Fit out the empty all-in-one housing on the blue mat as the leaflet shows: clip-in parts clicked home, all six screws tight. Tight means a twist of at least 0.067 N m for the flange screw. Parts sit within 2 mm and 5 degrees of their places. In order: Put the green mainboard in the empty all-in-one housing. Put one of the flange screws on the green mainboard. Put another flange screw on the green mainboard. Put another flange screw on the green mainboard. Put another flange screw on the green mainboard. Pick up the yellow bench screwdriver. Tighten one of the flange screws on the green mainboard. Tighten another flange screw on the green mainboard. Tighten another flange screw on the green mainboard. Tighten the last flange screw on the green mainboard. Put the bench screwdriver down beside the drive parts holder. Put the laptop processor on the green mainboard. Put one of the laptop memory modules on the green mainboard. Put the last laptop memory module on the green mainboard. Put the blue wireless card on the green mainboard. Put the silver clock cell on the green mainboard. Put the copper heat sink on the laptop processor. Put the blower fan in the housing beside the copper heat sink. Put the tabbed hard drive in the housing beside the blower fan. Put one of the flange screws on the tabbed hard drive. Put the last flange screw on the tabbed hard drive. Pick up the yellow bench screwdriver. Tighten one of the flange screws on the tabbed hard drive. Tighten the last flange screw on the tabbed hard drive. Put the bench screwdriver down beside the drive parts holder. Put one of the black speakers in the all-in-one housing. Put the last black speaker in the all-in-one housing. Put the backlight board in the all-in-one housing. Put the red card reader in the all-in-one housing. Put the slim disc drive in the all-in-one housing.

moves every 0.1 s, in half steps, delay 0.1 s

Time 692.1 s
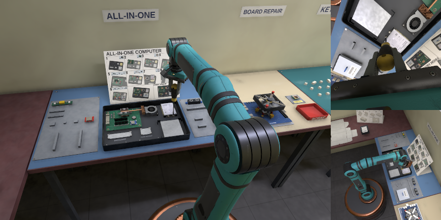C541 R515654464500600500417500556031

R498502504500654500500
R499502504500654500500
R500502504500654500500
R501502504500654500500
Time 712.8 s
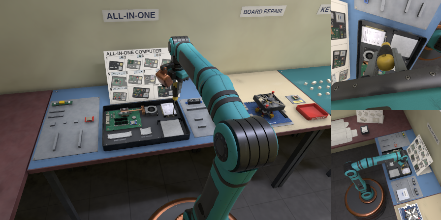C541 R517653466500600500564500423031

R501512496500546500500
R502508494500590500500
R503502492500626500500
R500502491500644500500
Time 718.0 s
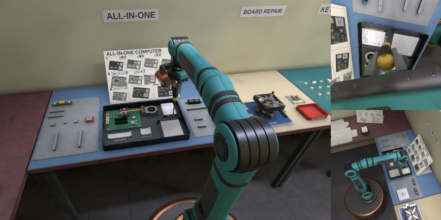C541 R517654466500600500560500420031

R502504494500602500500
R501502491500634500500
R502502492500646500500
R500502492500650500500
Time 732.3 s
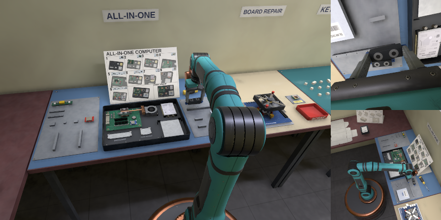C541 R541676475501600500403501475075

R347498397
R347500395500502502500
R347498395500502502500
R347498396
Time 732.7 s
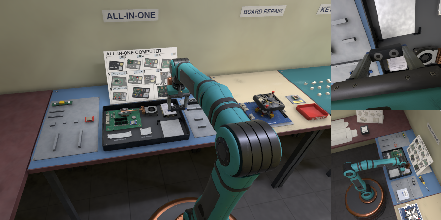C541 R517676459501600500403501476075

R346498396500502502500
R346500397
R346498397500502502500
R346498395
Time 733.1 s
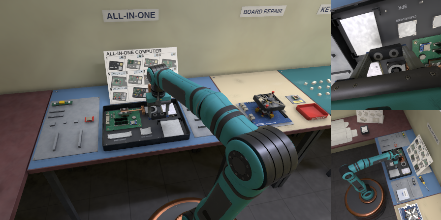C541 R493676443501600501403501477075

R348498396500502502500
R348498397
R353500400
R361504407497502503500
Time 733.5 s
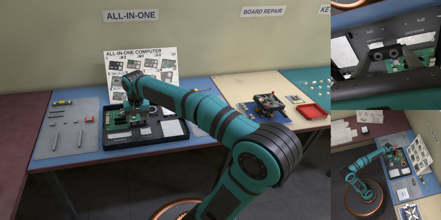C541 R469676428501600501403501478075

R381514419
R401526432
R432544454500502502500
R461554473
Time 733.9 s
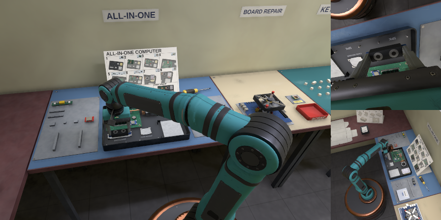C541 R451679415500600500402500478075

R482552488
R495542495
R499526496
hold
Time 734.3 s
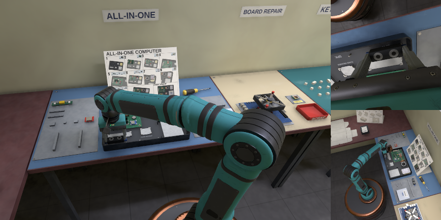C541 R447687413500600500402500479075

hold
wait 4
R504496499
hold
hold
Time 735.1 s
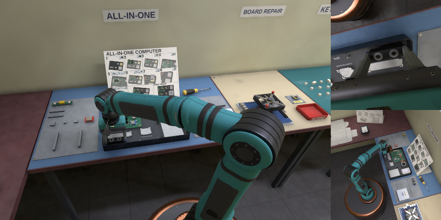C541 R447688413500600500402500479075

hold
hold
R502504500
R502510500
R502514500
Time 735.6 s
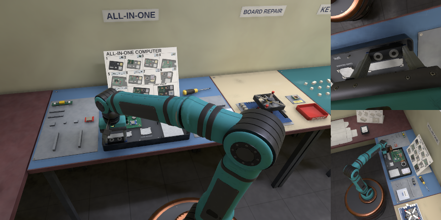C541 R447688413500600500402500479075

R500514498
R500512498
R502512498
R502510498
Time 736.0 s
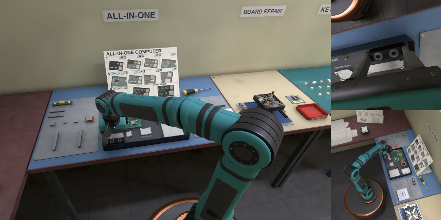C541 R447691413500600500402500479075

R502508498
R502506498
R502504498
hold
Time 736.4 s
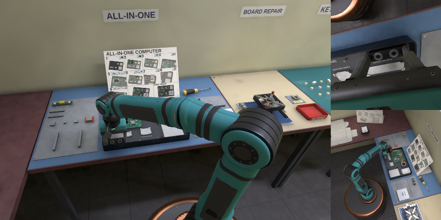C541 R447692413500600500402500479075

hold
hold
R502498498500500500510
R502498498500500500506
hold
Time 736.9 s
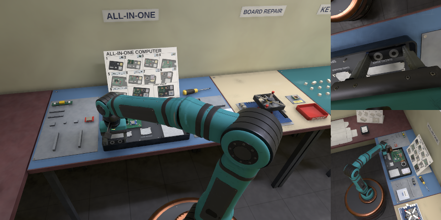C541 R447693413500600500402500479081

R500498498
R500496498
R500482498
R502464498
R507444504
R516432512500500500508
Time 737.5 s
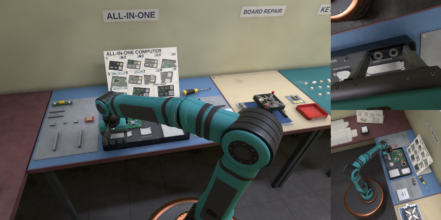C541 R447691413500600500402500479081

R540438531
R566450553
R593470573500502500500
R607482584
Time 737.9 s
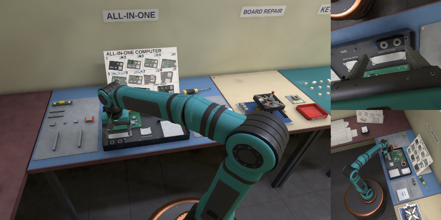C541 R452682417500600500402500479089

R613492592
R615496594
R617498596500502498500
R618498594
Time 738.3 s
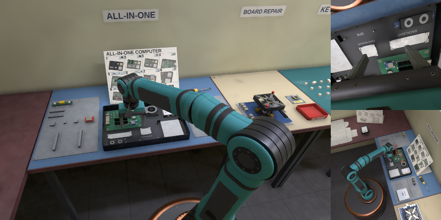C541 R469680431499600499402499480089

R617498595502504498500
R618498595
R618498596
R618498596502502498500
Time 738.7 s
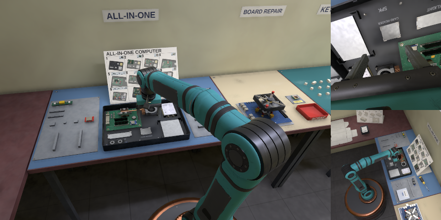C541 R487680446499600499402499481089

R617500595500502498500
R617500595
R617500596500502498500
R617498596
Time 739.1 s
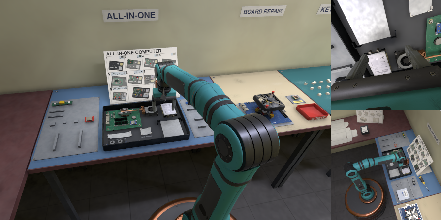C541 R505680461500600499402499482089

R617500596502502498500
R617498595
R616500595502502498500
R614500594
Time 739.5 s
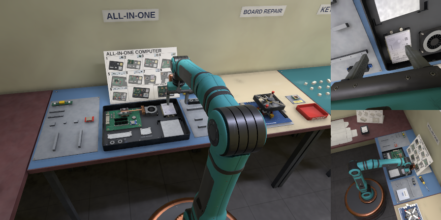C541 R523680476500600500401500483089

R607504589500502498500
R598510581
R581520566500502500500
R563528550
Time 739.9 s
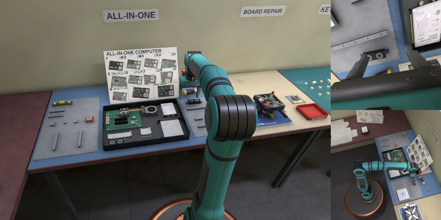C541 R539680491500600499401500484089

R540530530
R520528515
R509518505
hold
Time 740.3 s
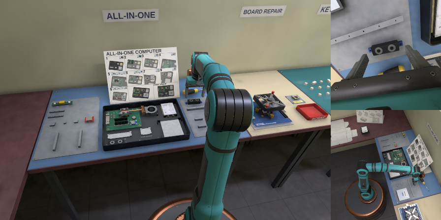C541 R548685497499600499401499485089

hold
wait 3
R498498498
R496498497
hold
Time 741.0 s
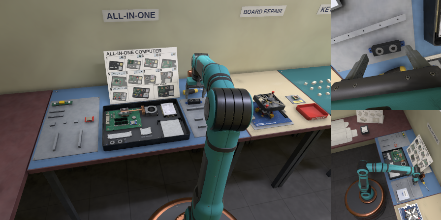C541 R548686497500600500401500485089

hold
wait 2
R500506498
R500512498
R500520498
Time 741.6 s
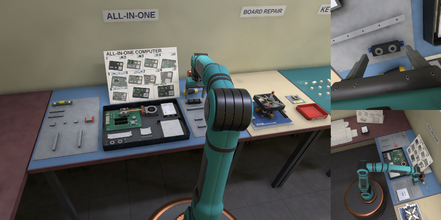C541 R548686497500600500401500485089

R500522498
R500520498
R500518500
R500514498
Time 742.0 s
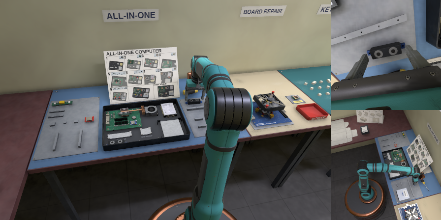C541 R548690497500600500401500485089

R500510498
R500506498
hold
hold
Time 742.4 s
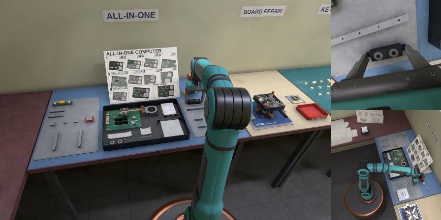C541 R548692497500600500401500485089

R500498498500500498460
R500498498500500498460
R498498498500500500460
R498498498502500500490
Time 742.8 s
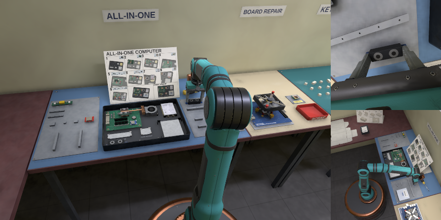C541 R548692497500600500401500485075

R500498498502500500490
R500498498500500500490
R500498500500500500500
hold
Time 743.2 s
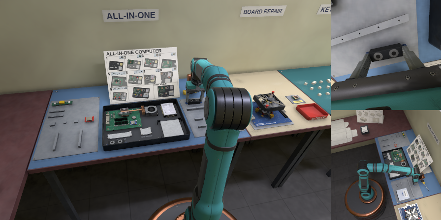C541 R548692497500600500401500485075

hold
hold
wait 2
R500480498
R500462498
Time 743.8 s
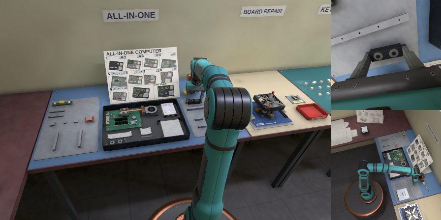C541 R548692498500600500401500485075

R499436496
R495420491
R480422473
R461434450
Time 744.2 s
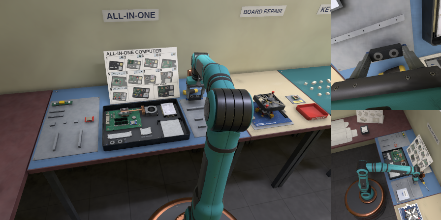C541 R547683497500600500401500485075

R437456422500498500500
R420472403
R410486389
R405494384500498500500
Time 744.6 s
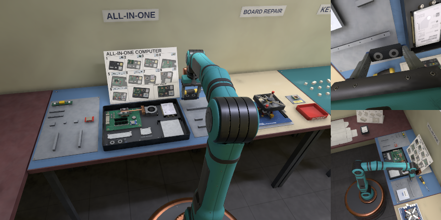C541 R538676485500600500401500484075

R405496382500496500500
R404498381
R404498381498496502500
R405498380
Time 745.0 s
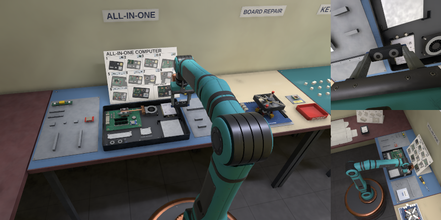C541 R523676467501600501402501483075

R405498380498496502500
R406498379
R404498381
R404500382500498502500
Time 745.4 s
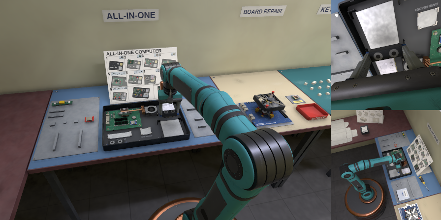C541 R508676449501600500402501481075

R404502384500498502500
R408504386
R418516398500498502500
R432528413
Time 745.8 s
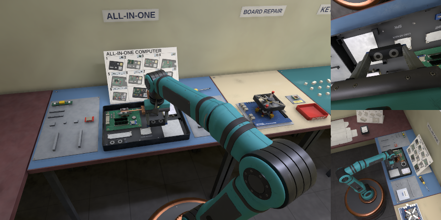C541 R493676431501600500402501480075

R455544442
R474554466
R489552483
R495540493
